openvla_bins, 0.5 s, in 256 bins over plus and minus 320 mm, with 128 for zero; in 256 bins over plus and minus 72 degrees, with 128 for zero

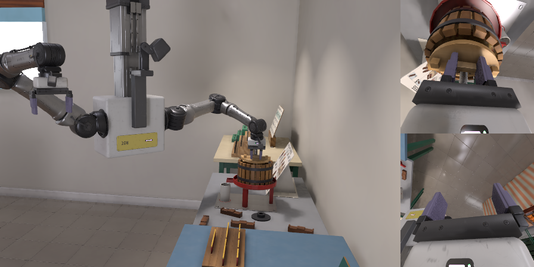R -478 -77 1148, -2 98 17, -81 9 -58, 94. L 307 126 1959, 0 95 31, -99 -4 13, 37. Base. Camera 749, 2 -98 -18

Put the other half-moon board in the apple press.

128 128 128 128 128 128 255 128 137 129 124 128 128 76 128 128 128
